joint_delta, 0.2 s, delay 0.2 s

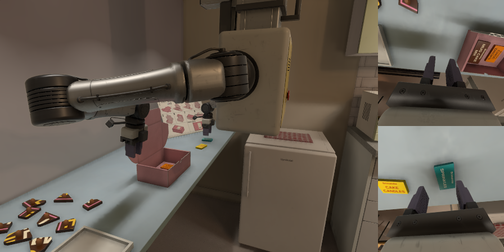R joints 51 78 -82 73 91 -59 -11, 403 -652 923, 0 0 -100, 9 -100 0, 61. L joints 82 39 -101 125 67 -80 91, 411 128 1046, 13 0 -99, 2 -100 0, 26. Torso joints 632. Base. Camera -111 760 1347, 41 -88 -24, -91 -42 0

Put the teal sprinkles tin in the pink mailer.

R498496503481505499483500
